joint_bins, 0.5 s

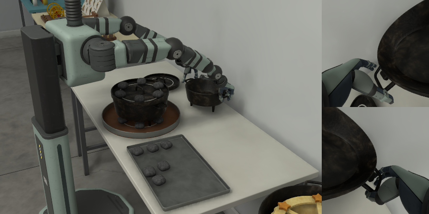R joints 92 7 14 42 6 -12 -18, 715 -214 834, 2 0 -100, 100 6 2, 30, tips 13 20 102, 19 70 103, 4 54 102, -9 36 47. L joints 95 -16 8 42 17 -16 7, 697 57 852, 0 0 -100, -100 -6 0, 80, tips 13 7 104, 20 -86 105, 5 -86 105, -9 -33 55. Torso joints 757. Base. Camera -483 -1459 1675, 49 74 -46, 84 -55 0

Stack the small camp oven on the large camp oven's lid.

128 128 128 128 128 128 128 47 127 129 128 129 130 129 128 128 128 128 128 128 118 127 125 117 128 127 128 255 128 128 128 128 128 128 128 128 128 128 128 128 128 128 128 128
